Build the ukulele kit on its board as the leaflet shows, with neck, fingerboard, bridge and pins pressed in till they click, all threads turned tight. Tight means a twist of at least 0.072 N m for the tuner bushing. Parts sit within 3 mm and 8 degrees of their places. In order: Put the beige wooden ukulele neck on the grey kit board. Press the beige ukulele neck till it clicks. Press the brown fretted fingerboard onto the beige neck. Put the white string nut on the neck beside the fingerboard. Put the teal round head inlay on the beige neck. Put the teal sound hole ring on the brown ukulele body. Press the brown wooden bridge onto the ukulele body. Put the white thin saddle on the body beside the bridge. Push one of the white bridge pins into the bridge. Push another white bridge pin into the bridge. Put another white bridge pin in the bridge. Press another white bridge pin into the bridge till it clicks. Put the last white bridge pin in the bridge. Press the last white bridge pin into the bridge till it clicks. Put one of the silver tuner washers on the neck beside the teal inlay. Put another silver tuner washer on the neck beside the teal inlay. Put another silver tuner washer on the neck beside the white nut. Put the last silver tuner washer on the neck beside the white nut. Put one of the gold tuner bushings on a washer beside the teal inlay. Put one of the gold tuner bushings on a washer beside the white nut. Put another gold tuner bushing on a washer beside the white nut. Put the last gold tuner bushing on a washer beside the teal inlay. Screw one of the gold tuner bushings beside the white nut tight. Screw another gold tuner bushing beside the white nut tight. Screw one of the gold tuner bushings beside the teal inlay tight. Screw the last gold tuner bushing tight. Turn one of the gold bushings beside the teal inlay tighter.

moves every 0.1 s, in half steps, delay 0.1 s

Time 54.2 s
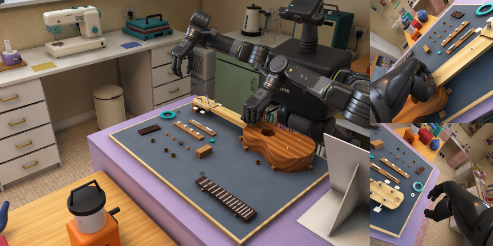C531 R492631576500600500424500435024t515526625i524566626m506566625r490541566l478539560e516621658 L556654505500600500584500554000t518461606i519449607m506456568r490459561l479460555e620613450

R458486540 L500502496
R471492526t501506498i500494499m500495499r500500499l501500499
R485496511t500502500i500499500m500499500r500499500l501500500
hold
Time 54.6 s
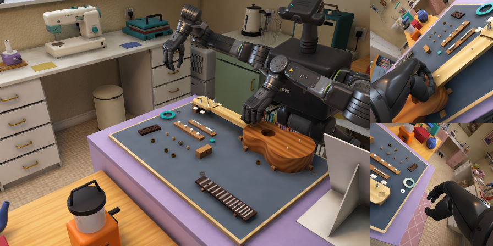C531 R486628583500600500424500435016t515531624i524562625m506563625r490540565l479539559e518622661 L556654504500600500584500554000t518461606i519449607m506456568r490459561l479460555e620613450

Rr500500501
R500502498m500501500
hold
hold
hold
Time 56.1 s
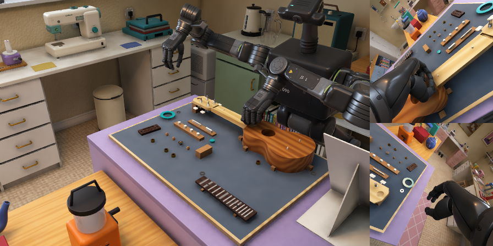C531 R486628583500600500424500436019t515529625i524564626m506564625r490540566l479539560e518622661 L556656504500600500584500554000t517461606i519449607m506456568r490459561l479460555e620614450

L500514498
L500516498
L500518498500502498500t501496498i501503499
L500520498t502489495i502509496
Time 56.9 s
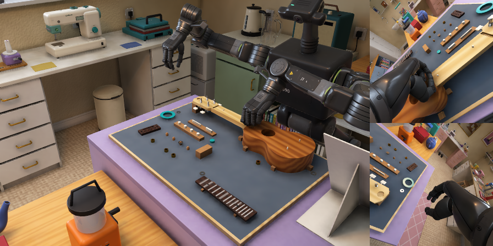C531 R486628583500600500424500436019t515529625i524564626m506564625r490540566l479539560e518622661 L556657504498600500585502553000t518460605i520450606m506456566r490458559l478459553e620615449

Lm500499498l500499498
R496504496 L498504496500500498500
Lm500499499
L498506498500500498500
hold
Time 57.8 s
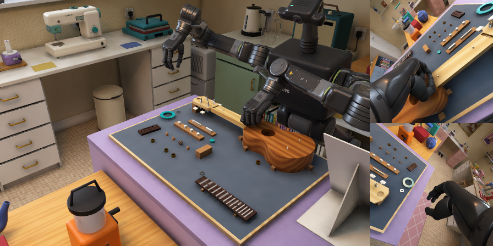C531 R486628583500600500424500436019t515529625i524564626m506564625r490540566l479539560e518622661 L556656504498600500585501553000t517460606i520450607m506455563r490457556l478458551e620615449

L479478445500498498500t501493496i501503496m500501502r500500502l501501501
L463488412500496500500t499510501i498485500m500502507r500501504l500501503
L454502386502494500500t498522502i497476501m500500508r500501506l500502504
L449510374502494500500t497523503i496475502m500501509r500501504e541512484
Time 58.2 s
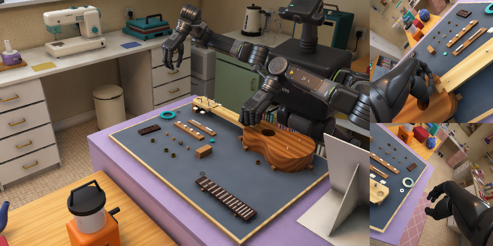C531 R486628583500600500424499436019t515529625i524564626m506564625r490540566l479539560e518622661 L551653493500600500584500555000t517463606i520443606m506456567r490458559l478459553e626616447

L447512371500494500500t499516501i497484500l501502504e533508488
L445510373498494500500t499507499r500500502e524510491
L447510373498494502500m500500501l501501503e512510495
L447514371500494502500t501501499r500500502e506506498
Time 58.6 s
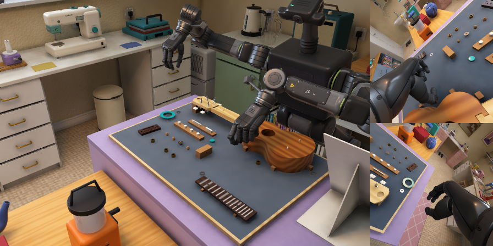C531 R486628583500600500424500436019t515529625i524564626m506564625r490540566l479539560e518622661 L542654468501600500581499558029t515484607i516422607m506457574r490459563l479461558e630619445

R500502496 L447514371500494502500r500500502
L447512371500494500500l500499501
L448512379498494500500r500501501
L450512386498494502500r500501501
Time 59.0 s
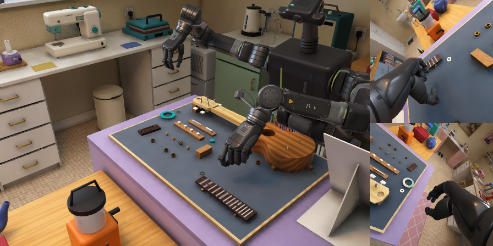C531 R486628583500600500424500436019t515529625i524564626m506564625r490540566l479539560e518622661 L532656443501600501579499561030t516484607i516422607m506457574r490459565l479461559e626622446

L457514402498494502500
L466518420
L475522447
L485524473
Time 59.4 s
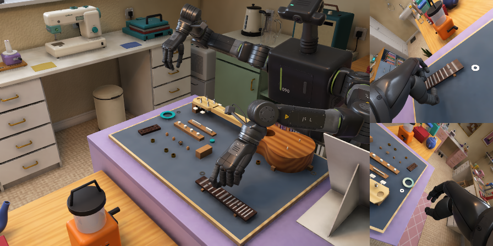C531 R486628583500600500424500436019t515529625i524564626m506564625r490540566l479539560e518622661 L526658427501600500577499564030t516484607i516422607m506457574r490460566l479461560e620623448

L493520488
L496510494
hold
hold
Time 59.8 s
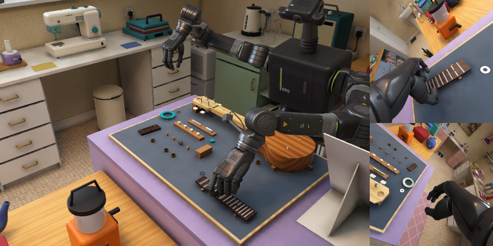C531 R486628583500600500424500436019t515529625i524564626m506564625r490540566l479539560e518622661 L524661424500600500577500564030t516484607i516422607m506457574r490460566l479461560e618625449

hold
L496514498502498500500
L496524498e518496491
L496532498
L496530496
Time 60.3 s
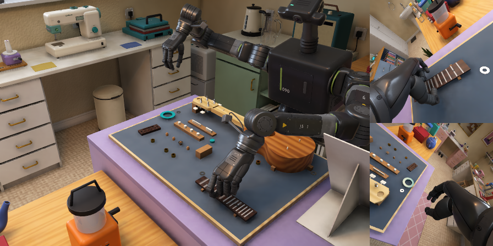C531 R486628583500600500424500436019t515529625i524564626m506564625r490540566l479539560e518622661 L524663424500600500576500564030t516484607i516422607m506457574r490460566l479461560e618626449

L496526496
L496520496
L498514496
Lt500498499i500503500
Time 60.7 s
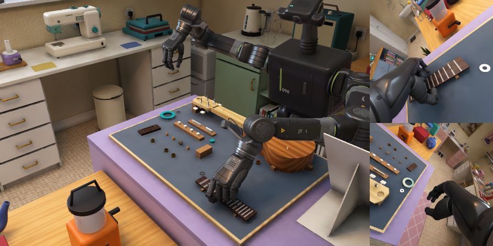C531 R486628583500600500424500436019t515529625i524564626m506564625r490540566l479539560e518622661 L523667424500600500576500564030t516484607i516422607m506457574r490460566l479461560e618627449

Lt500495499i500505500
hold
Lt501496500i501505500
Lt501497500i501505500
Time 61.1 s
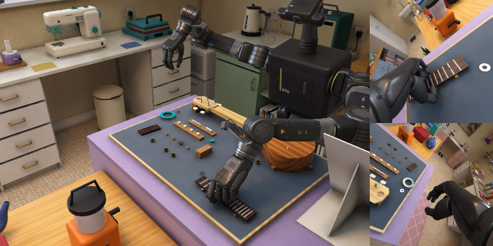C531 R486628583500600500424500436019t515529625i524564626m506564625r490540566l479539560e518622661 L523668424500600500576500564024t516480606i516426607m506457574r490460566l479461560e618628449

Li501505500
Lt500499499i500502499
Lt500494498i501507497m500500497r500500498l500500498
Lt500489497i501511495r500500497l501500497
Lt500488497i502512495m500500497
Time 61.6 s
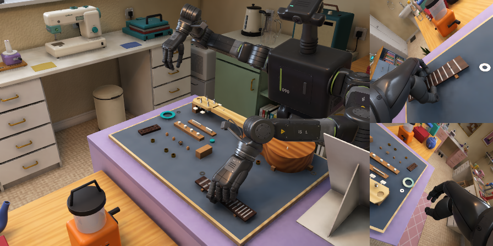C531 R486628583500600500424500436019t515529625i524564626m506564625r490540566l479539560e518622661 L523668424500600500576500564022t517480606i517428607m506457572r490460564l479461558e618628449

Lt501487496i502514495m500500497r500500497l501499497
Lm500500497r500500497
L498502496m500500497l500500498
L498490500m500500497r500500497l500500498
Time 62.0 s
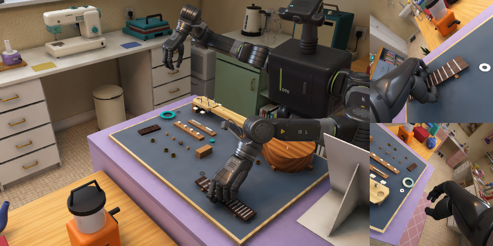C531 R486628583500600500424500436019t515529625i524564626m506564625r490540566l479539560e518622661 L523668424500600500576500564022t517480607i517428608m506457569r490460561l479460555e618628449

L500476508
L506468532m500500497r500499497l500499498
L513470561
L519476593
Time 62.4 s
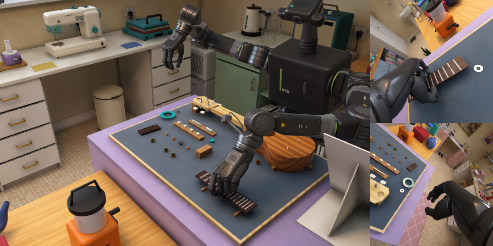C531 R486628583500600500424500436019t515529625i524564626m506564625r490540566l479539560e518622661 L525662431500600500576500564022t517480607i517428608m506457565r490459558l479459553e620625448

L526480613m500499498r499499499l500499498e534472490
L527484625e524470495
L529484629e512470499
L529488631m500499499r500499499e496476504
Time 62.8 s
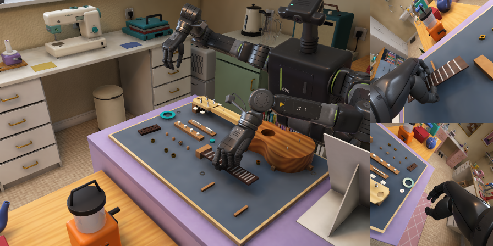C531 R486628583500600500424499436019t515529625i524564626m506564625r490540566l479539560e518622661 L529658451499600500576501564023t517480607i517428608m506456563r490458557l478458551e623622447

L529486631e486472509
L529486631e475470515
L529486631e465468522
L529482633e454464530
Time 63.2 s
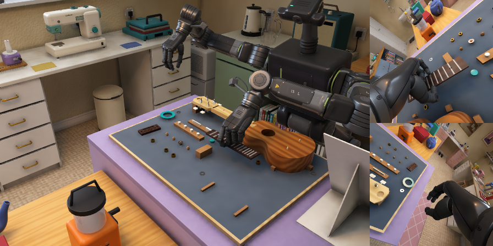C531 R486628583500600500424500436019t515529625i524564626m506564625r490540566l479539560e518622661 L536655481499600500576501565023t517480607i517428608m506455563r490458556l478458551e618617450

L529484629e446466537
L527486625e440466543
L526488617500500498500e437460553
L523492601e449446553
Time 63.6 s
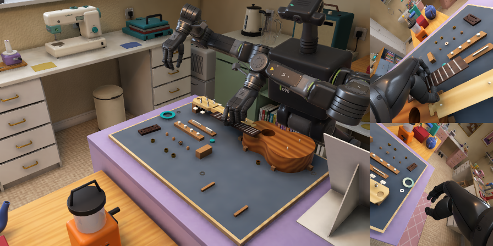C531 R486628583500600500424500436019t515529625i524564626m506564625r490540566l479539560e518622661 L541651506500600500576501565023t517480607i517428608m506455563r490458556l478458551e607612457

L518498581e462442548
L513508553e476452537
L505514528e483470527
L500514508e491482517
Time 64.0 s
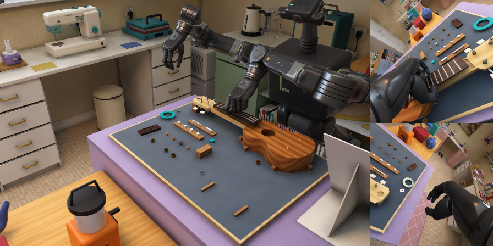C531 R486628583500600500424500436019t515529625i524564626m506564625r490540566l479539560e518622661 L544652518500600499576501565023t517480607i517428608m506455563r490458556l478458551e602604464

hold
hold
hold
L500502498
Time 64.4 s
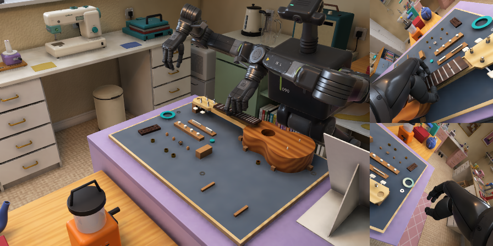C531 R486628583500600500424500436019t515529625i524564626m506564625r490540566l479539560e518622661 L544652519500600499576500565023t517480607i517428608m506455563r490458556l478458551e602604464

Lt499486495r500499500
hold
hold
L498504498502502504500
L498508500504504508500
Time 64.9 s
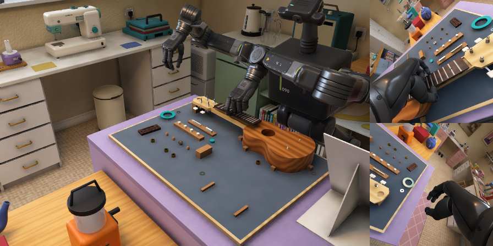C531 R486628583500600500424500436019t515529625i524564626m506564625r490540566l479539560e518622661 L544652519500600499576500565023t516480607i517428608m506455563r490457556l478458551e602604464

L500510500506504508500
L500510498
L500508496502500502500
L498506496
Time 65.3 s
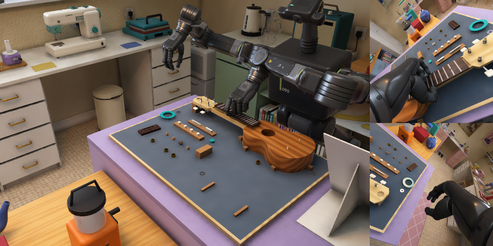C531 R486628583500600500424500436019t515529625i524564626m506564625r490540566l479539560e518622661 L544653519496600502578501563023t516480607i517428608m506455563r490457556l478458551e603606462

L498506496
L498508496
hold
L498510496
L498504494
hold
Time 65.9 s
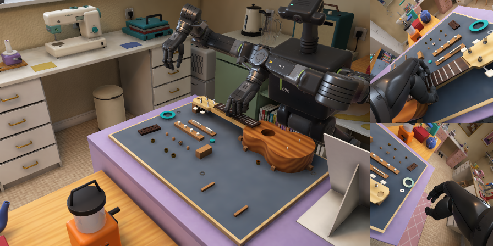C531 R486628583500600500424500436019t515529625i524564626m506564625r490540566l479539560e518622661 L544654519495600502578502563023t516480607i517428608m506455563r490457556l478458551e603606462

hold
hold
hold
hold
L500498498500496502500
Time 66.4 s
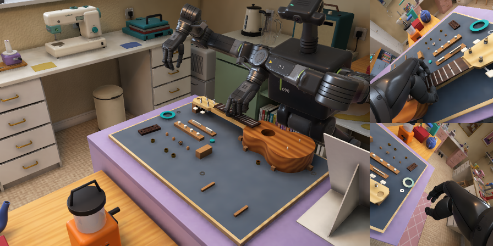C531 R486628583500600500424500436019t515529625i524564626m506564625r490540566l479539560e518622661 L544654519496600502578502563023t516479607i517428608m506455563r490457556l478458551e603606462

L500494498500492504500t501487496
L500494500
hold
hold
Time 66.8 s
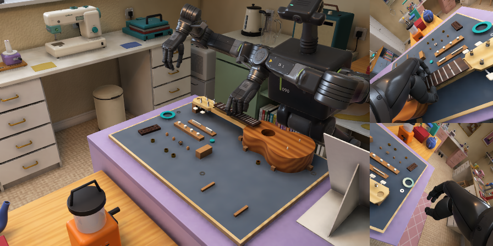C531 R486628583500600500424500436019t515529625i524564626m506564625r490540566l479539560e518622661 L544653519494600502575503566023t516480607i517428608m506455563r490457556l478458551e603605463

hold
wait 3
L500504498502500500500
L498506498
L498508498
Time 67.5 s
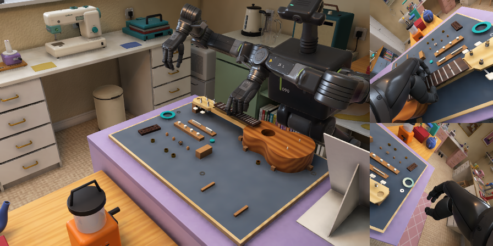C531 R486628583500600500424500436019t515529625i524564626m506564625r490540566l479539560e518622661 L544653519494600503575503566023t516480607i517428608m506455563r490457556l478458551e603605463

L498508498502500500500
L498508498
L498506496
L500506494
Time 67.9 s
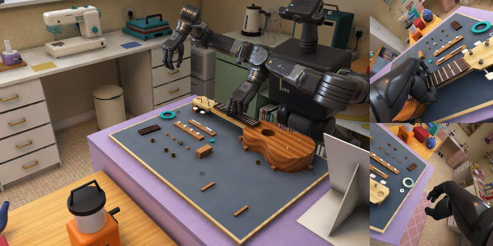C531 R486628583500600500424500436019t515529625i524564626m506564625r490540566l479539560e518622661 L544654519494600503575502566023t516480607i517428608m506455563r490457556l478458551e603606463

L500506494
L500506496
L498506498
L498506498
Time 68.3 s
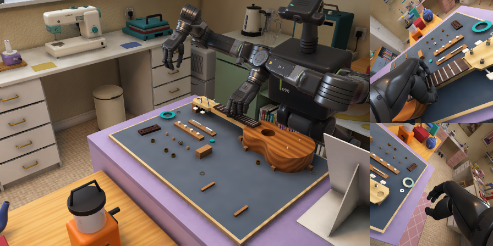C531 R486628583500600500424500436019t515529625i524564626m506564625r490540566l479539560e518622661 L544654519494600503575502566023t516480607i517428608m506455563r490457556l478458551e603606462

L498506498
hold
hold
hold
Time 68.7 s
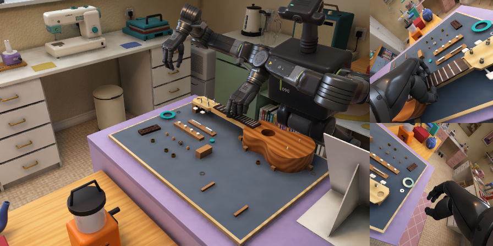C531 R486628583500600500424500436019t515529625i524564626m506564625r490540566l479539560e518622661 L544655519494600504575502566023t516479607i517428608m506455563r490457556l478458551e603607462

L498506498t503480493i504519491
L500510498t503476491i504523488
L498514498
L498518496t503476491i505524488
L498522496
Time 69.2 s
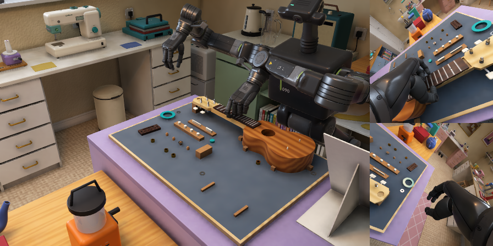C531 R486628583500600500424500436019t515529625i524564626m506564625r490540566l479539560e518622661 L544655519494600504575502566023t516479606i516428608m506455563r490457556l478458551e603607462

L498526496
R496504496 L496530500
L494532500
L494534500
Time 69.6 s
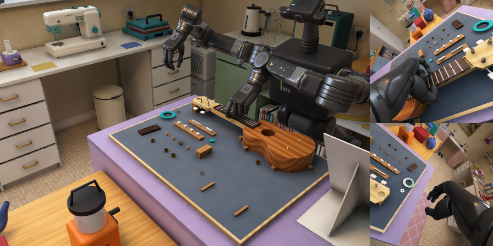C531 R487628582499600500424500435019t515529625i524564626m506564625r490540566l479539560e518622661 L545655518493600503574503567023t519479605i521428608m506455563r490457556l478458551e603608462

L494538500
R496504496 L496504496500500500500
hold
R496502496
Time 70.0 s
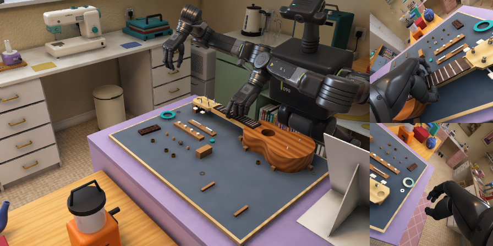C531 R486629583500600500424500436019t515529625i524564626m506564625r490540566l479539560e518622661 L545655518493600504574503567023t519480607i522429608m506455563r490457556l478458551e603608462

R502498498
hold
hold
L500502496500500500500
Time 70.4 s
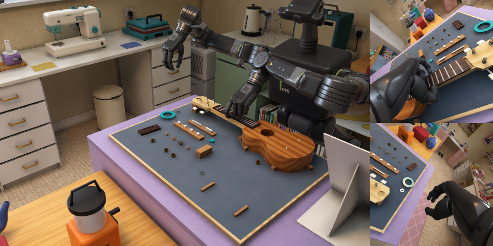C531 R486629583500600500424500436019t515529625i524564626m506564625r490540566l479539560e518622661 L544655518492600504574503567023t519479607i522429608m506455563r490457556l478458551e603608462

hold
hold
hold
Lt500479492i499522488
L500504496500502500500t500491497i499509496
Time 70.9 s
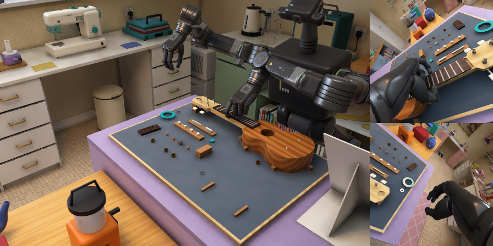C531 R486629583500600500423500436019t515529625i524564626m506564625r490540566l479539560e518622661 L544655518492600504573503568023t519479607i522429609m506455563r490457556l478458551e603607462

L500506496t501500500i501500500
L500508496500502498500t501501500i501499500
Lt500502500i501498500
Lt498503500i501497500
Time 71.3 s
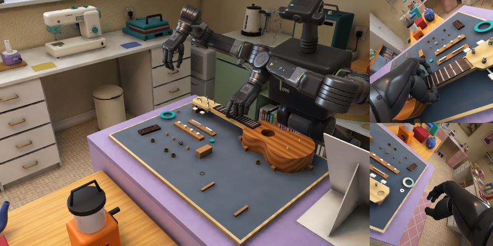C531 R486628583500600500424500436019t515529625i524564626m506564625r490540566l479539560e518622661 L545655518493600503574503567024t519480607i521428608m506455563r490457556l478458551e603608462

Lt498505500i501496500
Lt499504500
Lt500501500i497497500m500501504r500502503l500501503
Lt500499500m500502507r500503504
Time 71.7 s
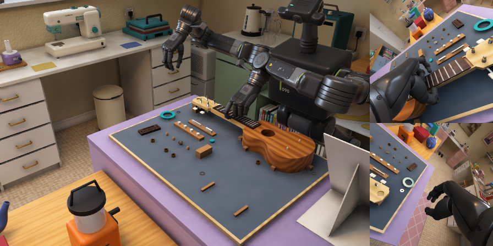C531 R486629583500600500424500436019t515529625i524564626m506564625r490540566l479539560e518622661 L544656518493600503574503567030t517485607i522424608m506455563r490457556l478458551e603608462

Li497500499m500502507r500502507l501502506
Lt499499499i497500499m500500506l500501503
L498500498m500500505r500500504
L496490496500506500500i498500500r500500502l500500502
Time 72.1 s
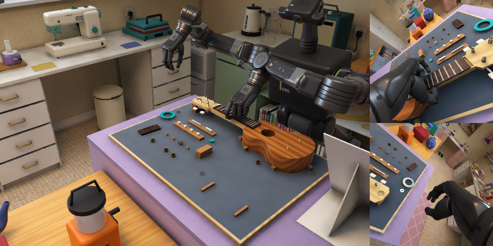C531 R486629583500600500424500436019t515529625i524564626m506564625r490540566l479539560e518622661 L544656518493600503574503567028t517483607i519423608m506457570r490460563l478460556e603608462

L492480496500512500500r500500502
L480480493500532500500r500500502
L468488492500554498500l501500502
L457498488498574496500
